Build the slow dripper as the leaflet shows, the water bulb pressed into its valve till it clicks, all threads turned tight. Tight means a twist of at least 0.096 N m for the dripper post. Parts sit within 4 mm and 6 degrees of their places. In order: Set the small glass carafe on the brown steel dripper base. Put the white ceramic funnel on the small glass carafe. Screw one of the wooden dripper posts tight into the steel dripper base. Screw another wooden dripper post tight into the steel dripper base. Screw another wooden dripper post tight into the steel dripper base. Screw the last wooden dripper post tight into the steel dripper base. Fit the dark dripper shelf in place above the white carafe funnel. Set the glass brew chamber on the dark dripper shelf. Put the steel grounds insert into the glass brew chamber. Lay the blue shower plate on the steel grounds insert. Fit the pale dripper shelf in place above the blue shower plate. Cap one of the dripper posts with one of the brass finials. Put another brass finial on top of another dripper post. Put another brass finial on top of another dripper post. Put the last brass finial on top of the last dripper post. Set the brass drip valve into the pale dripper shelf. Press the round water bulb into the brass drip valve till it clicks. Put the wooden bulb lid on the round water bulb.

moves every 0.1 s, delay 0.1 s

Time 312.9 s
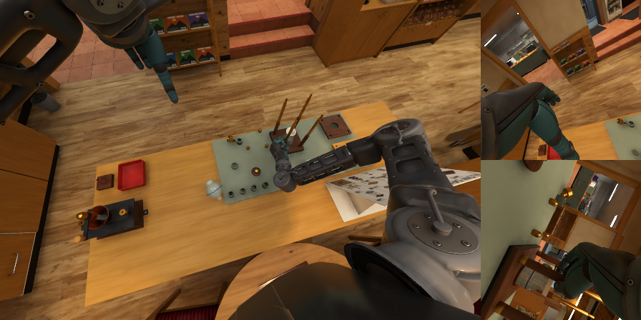C567 R556668344564521574424501565005t516538623i524560625m505557624r490543556e611598303 L462559320500600500551500414096t515512623i521394624m504394625r487393622e412539236 E469567

Ri497484493m500490495
hold
Rt502523490i497483493
Rt501512496i499492497m500496498
Rt501500500i501500500m500501500
Rt500498500i500502500m500503500
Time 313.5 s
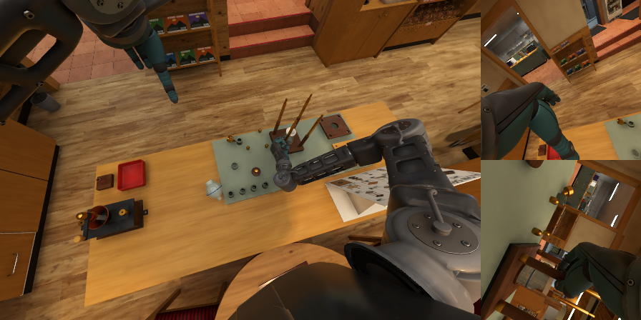C567 R556668345564521574424501566003t516539623i524560625m505555624r490543556e611598303 L462559320500600500551500414096t515512623i521394624m504394625r487393622e412539236 E469567

Rt500496500i500504500m500504500
Rt500491500i500509500m500510500r500499502
Rt500489501i500509500m501511500r500499505
Rt500489501i500505500m501510500r500499505
